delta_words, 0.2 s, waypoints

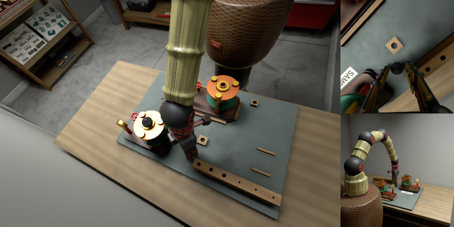R -48 619 199, 0 100 0, 41 0 -91, 50. Base. Camera 668, -16 85 50, 98 19 0

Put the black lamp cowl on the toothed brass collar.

R right 0 ccw 1 close 22 B500501500
